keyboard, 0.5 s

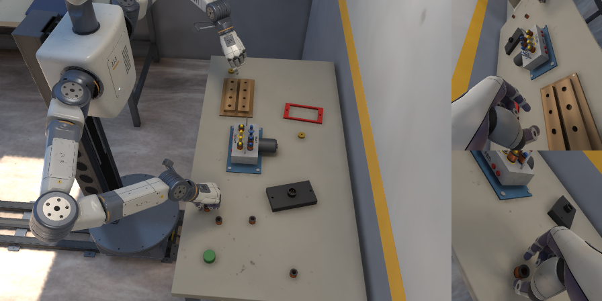R -58 1121 693, 0 100 0, 90 -1 43, 20, tips 15 22 125, 15 71 125, 6 44 74, -10 40 66, -21 39 60. L 37 994 1228, 25 97 7, -27 0 96, 14, tips 15 -26 124, 15 -67 126, 6 -43 74, -10 -41 66, -21 -39 59. Base. Camera 1144, 0 77 63, 100 0 0

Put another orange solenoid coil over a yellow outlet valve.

R> s1 x2 thumb 0 4 0 index 0 -3 0
